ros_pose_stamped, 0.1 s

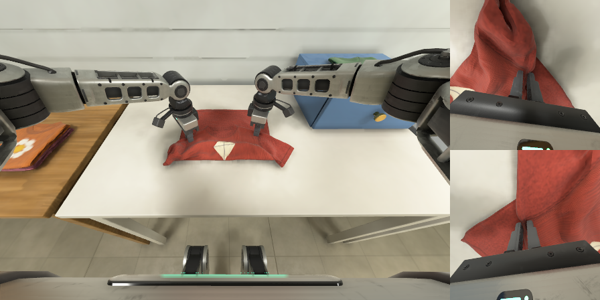R 540 -126 798, 3 -1 -100, -94 35 -3, 10. L 508 136 797, 3 2 -100, 82 57 4, 10. Base. Head 0 52. Camera 115 0 1215, 62 0 -78, 0 -100 0
right_pose: {position: {x: 0.5398, y: -0.1258, z: 0.7980}, orientation: {x: -0.570, y: 0.822, z: -0.014, w: 0.008}}
right_gripper: {position: 0.0105}
left_pose: {position: {x: 0.5081, y: 0.1365, z: 0.7974}, orientation: {x: 0.463, y: 0.886, z: 0.014, w: 0.010}}
left_gripper: {position: 0.0104}
base: {forward: 0.0000, left: 0.0000, turn_left: 0.000}
head: {pan: 0.001, tilt: 0.900}

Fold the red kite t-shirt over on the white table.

right_pose: {position: {x: 0.5378, y: -0.1248, z: 0.7980}, orientation: {x: -0.570, y: 0.822, z: -0.015, w: 0.008}}
right_gripper: {position: 0.0075}
left_pose: {position: {x: 0.5061, y: 0.1345, z: 0.7974}, orientation: {x: 0.463, y: 0.886, z: 0.014, w: 0.010}}
left_gripper: {position: 0.0074}
base: {forward: -0.0001, left: 0.0000, turn_left: 0.000}
